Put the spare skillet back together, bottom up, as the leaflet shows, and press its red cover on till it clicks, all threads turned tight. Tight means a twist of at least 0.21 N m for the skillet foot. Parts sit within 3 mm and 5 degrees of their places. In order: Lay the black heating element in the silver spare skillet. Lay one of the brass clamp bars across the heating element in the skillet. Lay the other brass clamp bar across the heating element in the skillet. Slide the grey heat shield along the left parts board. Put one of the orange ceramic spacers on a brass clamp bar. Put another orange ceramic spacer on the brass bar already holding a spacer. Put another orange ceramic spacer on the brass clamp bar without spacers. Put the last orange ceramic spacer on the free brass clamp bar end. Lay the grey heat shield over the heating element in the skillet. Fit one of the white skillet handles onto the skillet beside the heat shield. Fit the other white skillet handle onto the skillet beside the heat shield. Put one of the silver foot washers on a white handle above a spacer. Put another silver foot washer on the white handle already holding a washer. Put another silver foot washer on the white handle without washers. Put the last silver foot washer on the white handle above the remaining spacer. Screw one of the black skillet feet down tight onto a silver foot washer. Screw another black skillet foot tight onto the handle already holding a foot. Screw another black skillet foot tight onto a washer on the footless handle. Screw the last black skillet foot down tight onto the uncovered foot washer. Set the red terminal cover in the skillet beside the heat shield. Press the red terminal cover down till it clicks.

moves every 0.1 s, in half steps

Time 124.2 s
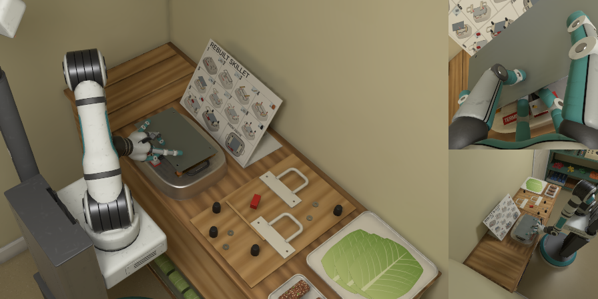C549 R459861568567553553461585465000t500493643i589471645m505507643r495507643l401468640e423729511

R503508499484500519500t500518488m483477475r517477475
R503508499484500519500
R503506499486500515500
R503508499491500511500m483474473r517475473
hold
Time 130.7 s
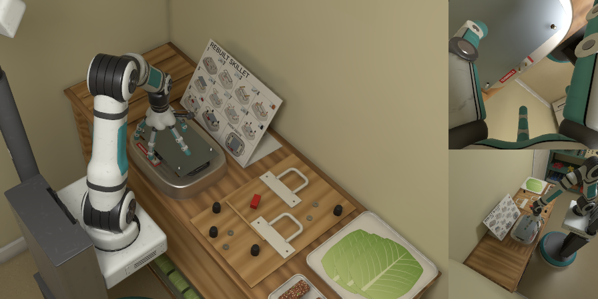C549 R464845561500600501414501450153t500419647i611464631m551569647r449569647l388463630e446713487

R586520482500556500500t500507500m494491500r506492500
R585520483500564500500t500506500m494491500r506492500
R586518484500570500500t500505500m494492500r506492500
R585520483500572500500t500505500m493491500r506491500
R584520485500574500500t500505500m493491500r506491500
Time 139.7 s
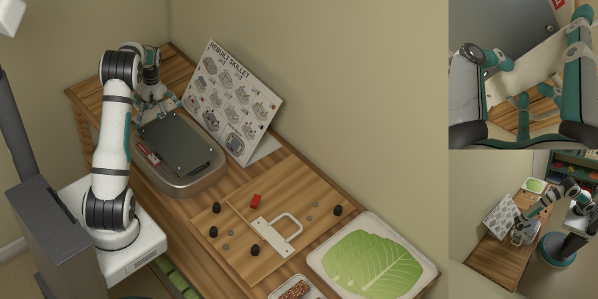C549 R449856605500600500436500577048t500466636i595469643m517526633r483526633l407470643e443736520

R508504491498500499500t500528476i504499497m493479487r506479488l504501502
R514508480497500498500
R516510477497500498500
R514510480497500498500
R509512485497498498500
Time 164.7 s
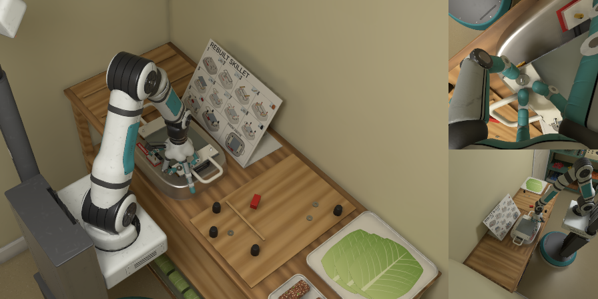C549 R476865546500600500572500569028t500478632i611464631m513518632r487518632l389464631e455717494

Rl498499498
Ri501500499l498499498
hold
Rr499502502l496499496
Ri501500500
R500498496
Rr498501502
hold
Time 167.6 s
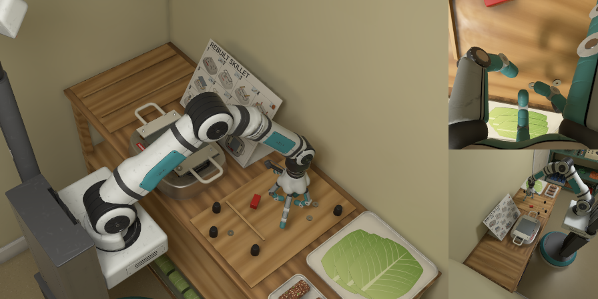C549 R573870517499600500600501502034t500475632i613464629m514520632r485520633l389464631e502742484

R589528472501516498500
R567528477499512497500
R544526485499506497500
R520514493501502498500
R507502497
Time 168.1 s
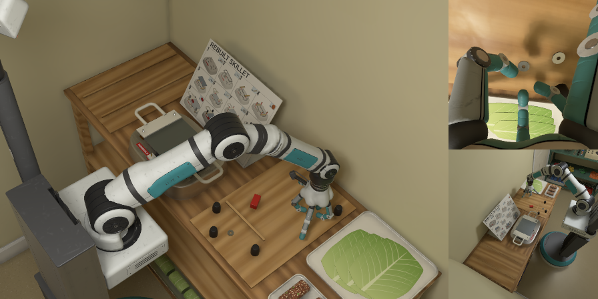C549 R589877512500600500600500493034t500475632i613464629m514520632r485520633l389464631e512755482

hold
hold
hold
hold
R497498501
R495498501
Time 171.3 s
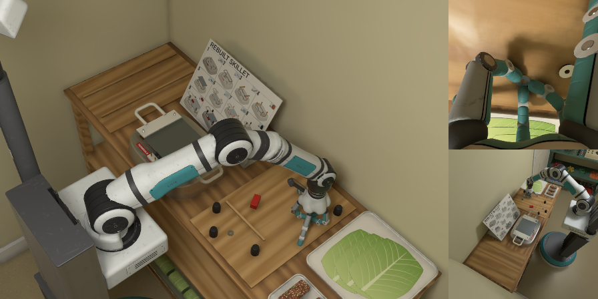C549 R589887513500600500600500493015t500484632i607465634m509512632r491513632l393465634e515761484

Rl506502505
hold
R499500497
R499494497
R500486500
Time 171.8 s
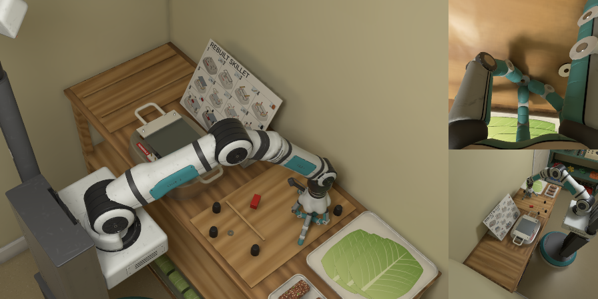C549 R589886513500600500600500493015t500484632i604466637m509512632r491513632l396467637e514761483

R497476501
R491464504
R473450514500498500500
R454440526500496500500
R433440541500496500500
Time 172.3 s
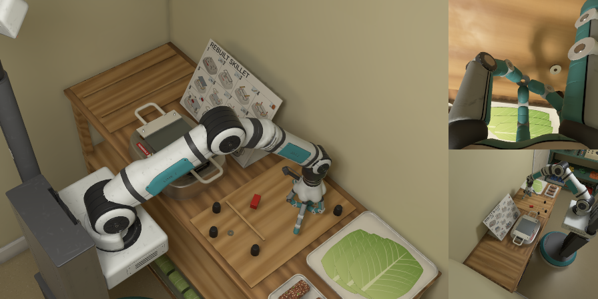C549 R582874517500600500600500494015t500484632i603467638m509512632r491513632l398467639e509751484

R416446550500494500500
R408452557499492502500
R405458557499494502500
R404464559500494500500
R402468558500492500500
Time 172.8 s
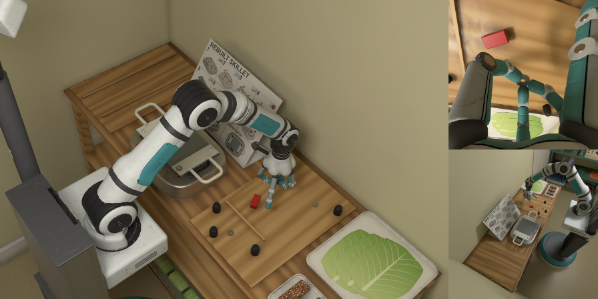C549 R556863534501600500600499501015t500484632i603467638m509512632r491513632l398467639e493735490

R402472558501490503500
R402476558501492503500
R402478558500492500500
R401480560500492500500
R401484560501492503500
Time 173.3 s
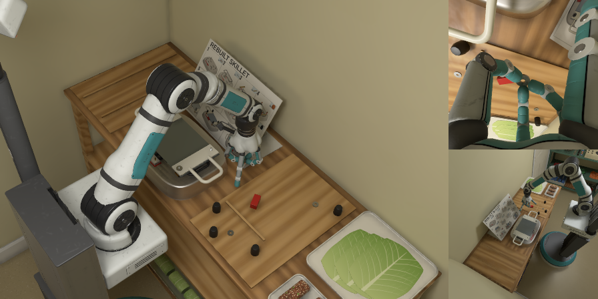C549 R528857551501600499600499509015t500484632i603467638m509512632r491513632l398467639e478727495

R402488558501494503500
R410492553502496501500
R420496548502496501500
R438504537502496501500
R455512524
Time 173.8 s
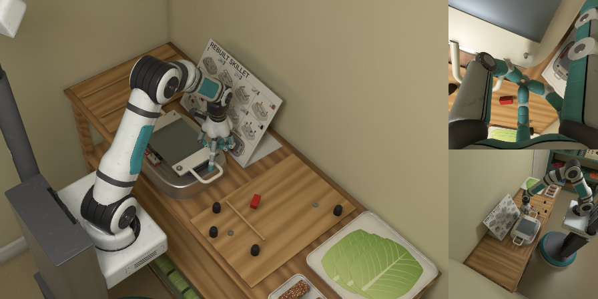C549 R507857565501600500599500513015t500484632i603467638m509512632r491513632l398467639e467725500

R477508512
hold
hold
hold
Rt500502499r501497499
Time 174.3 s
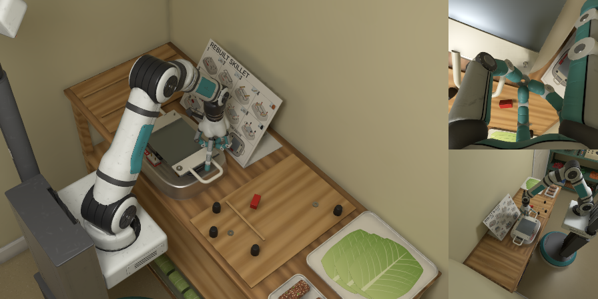C549 R505858566500600500599500513015t500484632i603467638m509512632r491513632l398467639e467726502

hold
hold
R502498497
hold
R500498496
hold
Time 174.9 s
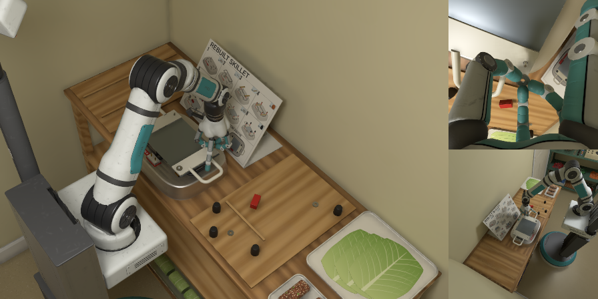C549 R505858566500600500599500513015t500484632i603467638m509512632r491512633l398467639e467726502

hold
R493506503
R488514509
R489516510
R494514506
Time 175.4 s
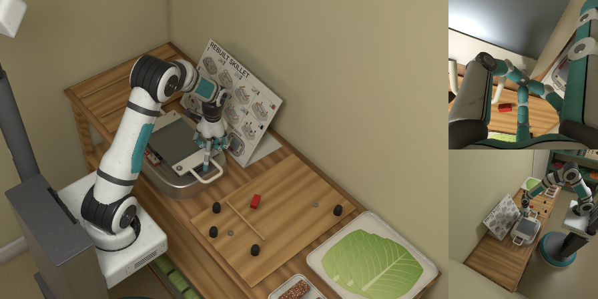C549 R504861568500600500599500513015t500484632i603467638m509512632r491512633l398467639e467727504

R497510501
R499508497
R499508497
R499510497
R499510497
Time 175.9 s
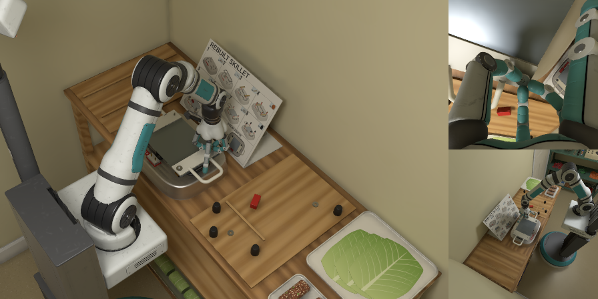C549 R503864568500600500599500513015t500484632i603467638m509512632r491512633l398467639e467729505

R499510497m499499499r501498498
Rt500501500m500499500r500499500
Rt500499500m500501500r500501500
Rm501501500r499501500
R500498496t500498500
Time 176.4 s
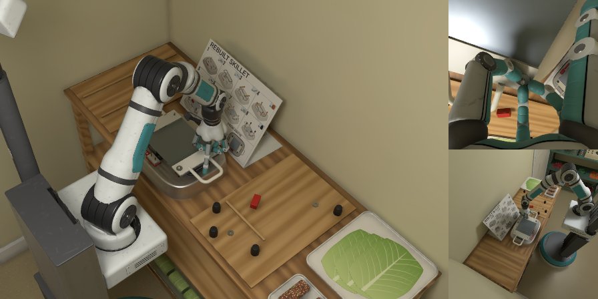C549 R503865568500600500599500513017t500483633i603467638m509513632r490513633l398467639e468729506

Rt500496500i505498496m503504500r497504500l495498496
R499498497t500495500m504505500r497505500l492497493
Ri508497493
Ri506498494l493498494
Ri504499496l493498494
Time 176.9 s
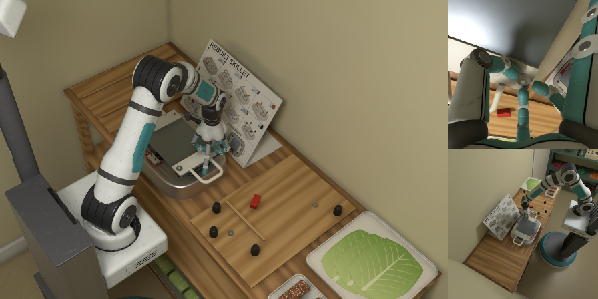C549 R503865568500600500599500513028t500478633i608465633m513518632r487518633l392465634e468729506

Ri504499496l493498494
Ri504499496l497499497
Ri504499497
Rl499499499
Ri504499496l497499497
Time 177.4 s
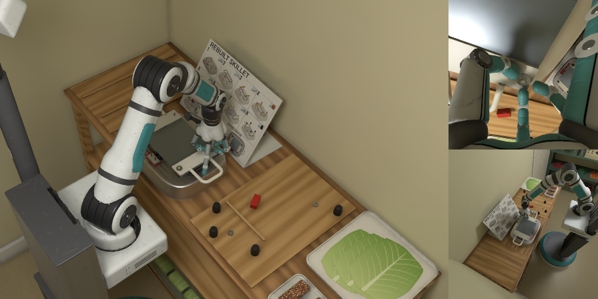C549 R503865568500600500599500513028t500478633i610464632m513518632r487518633l389464631e468729506

R499494497i503499497l497499497
R499474497
R501454491t500498500m501502500r499502500
R509448461500508500500t500497500r498502500
R517454429500518500500r498502500
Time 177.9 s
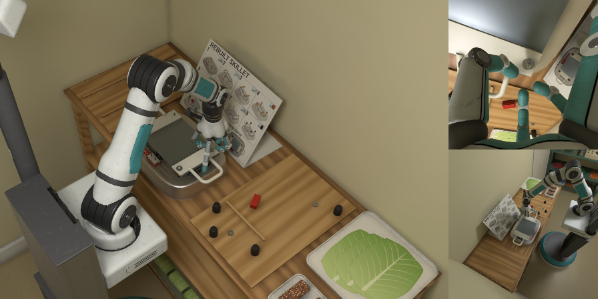C549 R505856563500600500600500509032t500476633i613464629m514519632r486519633l388464630e466725501

R525478401500526500500
R530504385499534502500
R529520382499540502500
R529526386498542499500
R527528393498540499500
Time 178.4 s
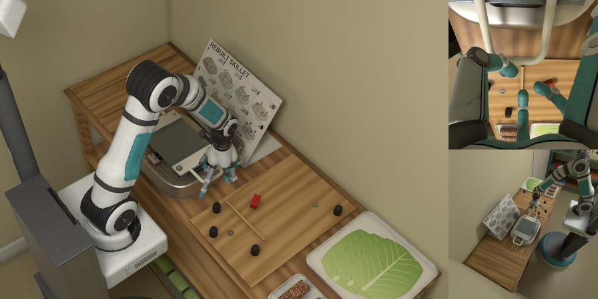C549 R512860532500600500596500474034t500475633i613464629m514520632r485520633l388464630e468718486

R524532398498540499500
R525536396498540499500
R526540394500538500500
R526542399500532500500
R522544408498526499500
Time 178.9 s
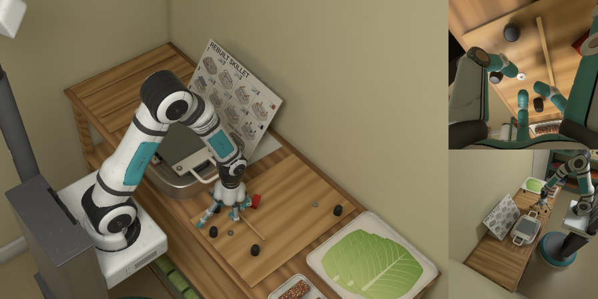C549 R519871504499600500582501442034t500475633i613464629m514520632r485520633l388464630e476719479

R516542430498520499500
R510536452498512499500
R504520474
hold
R498498499
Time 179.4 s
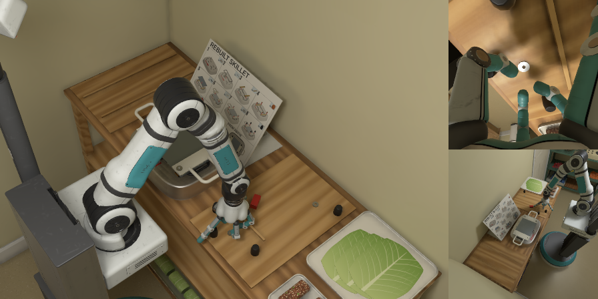C549 R521877496499600500577500436034t500475633i613464629m514520632r485520633l388464630e483722477

hold
hold
hold
R501520498501502498500
R501538498
R501538498
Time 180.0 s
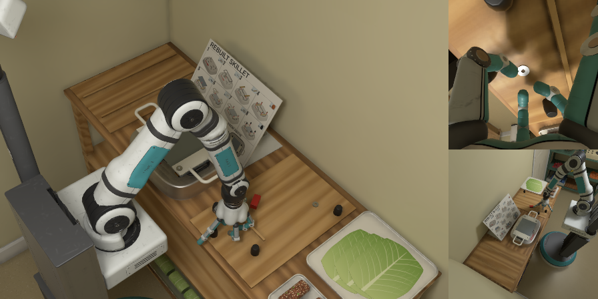C549 R521882496500600500576500435034t500475633i613464629m514520632r485520633l388464630e487725478

R501530498
R499522497
R498516499
R498508499
hold
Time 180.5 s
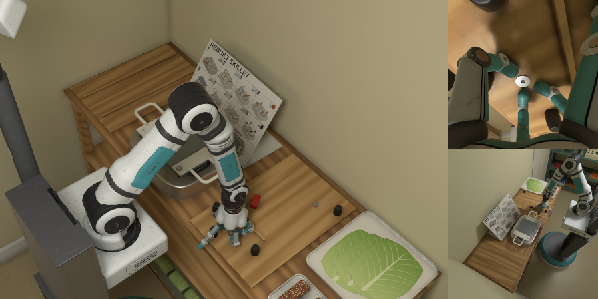C549 R521888496500600500576500435033t500475632i613464629m514520632r485520632l388464630e491729481

R499500497t500502500m499499500r501499500l499500499
Rt500505500m497496500r503496500
hold
Rt500504500r503496500
Rt500504500m497496500r503496500
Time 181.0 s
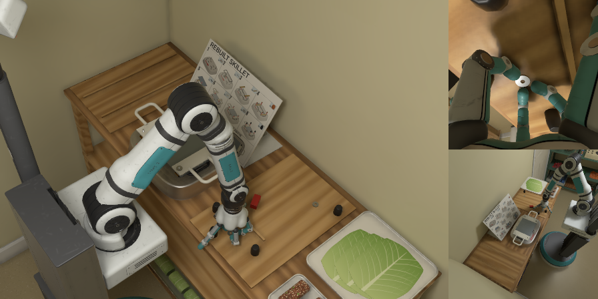C549 R521888496500600500576500435023t500480632i613464629m511516632r488516632l389464631e491729481

hold
Rt500504501m498496501r503497501
Rt500504501m497496501r503497501
Rt500499500m500500501r503496500
Rt500501498i499500501m499499498r501499498
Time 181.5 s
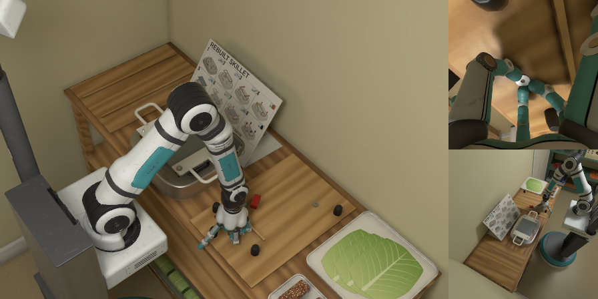C549 R521887496500600500576500435016t500483633i613464629m509513633r491512633l389464631e491729480

Rt500503497i495501505m498497497r502498497l501500501
Ri494502505r501499498l504501503
Ri494502505l506502505
Ri494502505l506502504
Ri494502505m499497498l506502505
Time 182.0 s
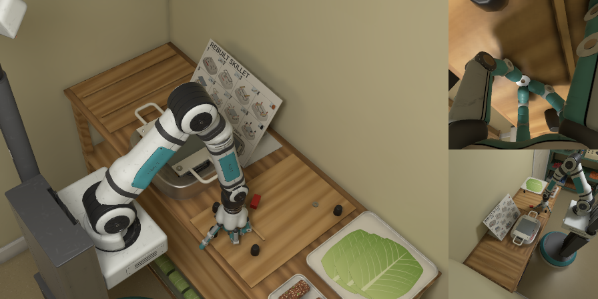C549 R521887496500600500576500435016t500483632i607465634m509513632r491513632l396466637e491729481

Rl506502504
Ri494502505r501498498l506502504
R499500497l502501502
R499494497i495501504l503501502
R499484497
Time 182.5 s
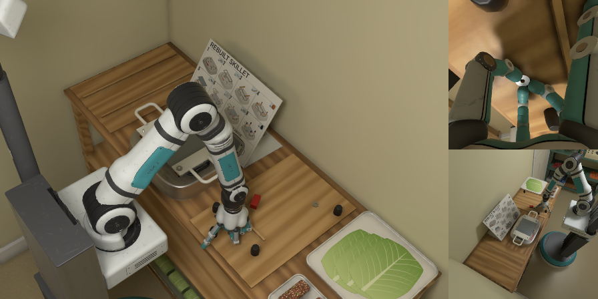C549 R522887496501600500576500435016t500484632i604466637m509512632r491512632l402468641e491728480

R498472496i497501502r501498499l501500500
R498460499l501500500
R494438506500496500500
R484420516500490500500l503501501
R465412535500484500500
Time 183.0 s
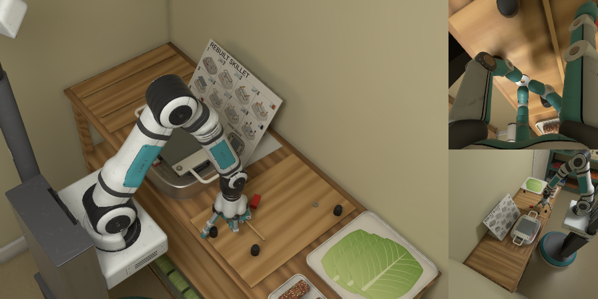C549 R519870499501600500580499439016t500484632i598468641m509512632r491512632l405469642e479719476

R449414553499480502500
R438428568499476502500
R430442577502474501500
R427454582502472501500
R423462585501470503500
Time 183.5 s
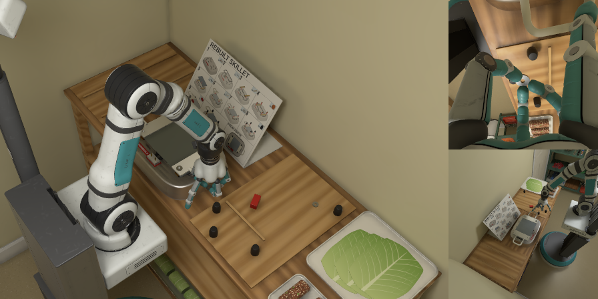C549 R501853519501600500592499461016t500484632i598468641m509512632r491512632l406469642e458711474

R421470588501468503500
R421478588502466501500
R420482590502466501500
R420486590502466501500
R419492592501466503500
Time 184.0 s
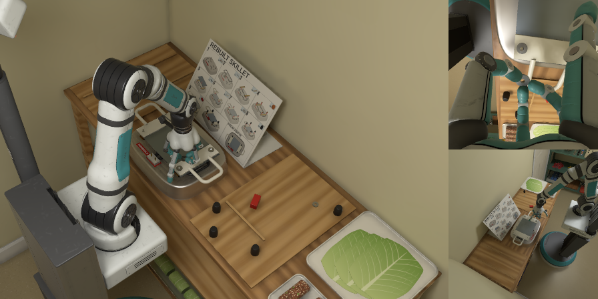C549 R481848542501600500599499489016t500484632i598468641m509512632r491512632l406469642e450711480

R419496592501466503500
R419502592502468501500
R419506592502470501500
R420510590502472501500
R421514588502474501500
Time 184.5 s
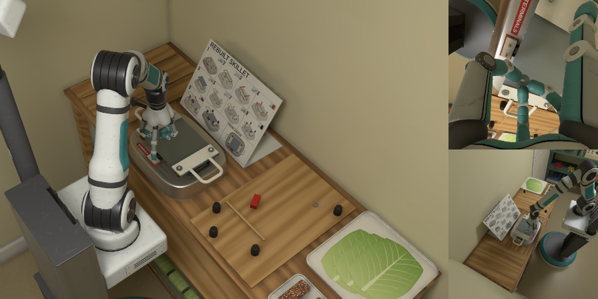C549 R459849568501600500598499518016t500484632i598468641m509512632r491512632l406469642e445716495

R426522581501478503500
R434528570501482503500
R453534551502488501500
R472534532502492501500
R487522513
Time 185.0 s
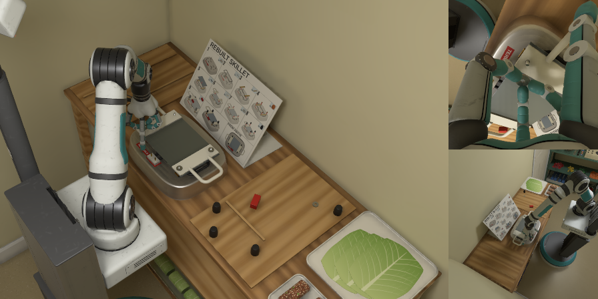C549 R443858586500600499594500533016t500484632i598468641m509512632r491512632l406469642e440726510

hold
hold
hold
R493506503
R488514509
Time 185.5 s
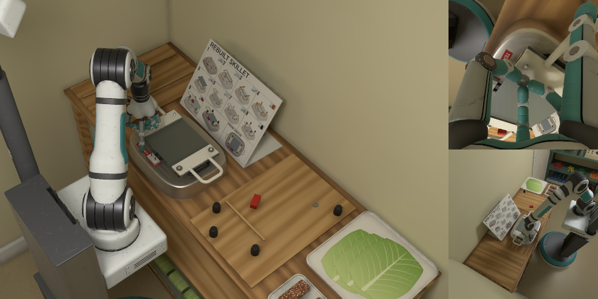C549 R442859587500600500594500533016t500484632i598468641m509512632r491512632l406469642e440727511

R490516508
R495512504
R498510499
R499508497
R499508497
